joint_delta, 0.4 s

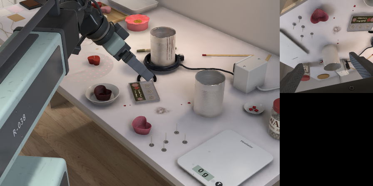R joints -87 94 -34 -70 62, 223 692 976, 54 31 -78, -51 86 -1, 105. Torso joints 675. Camera 345 -319 1561, -10 83 -55, 99 10 -2

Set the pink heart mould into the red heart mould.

R501500502499499500 T452
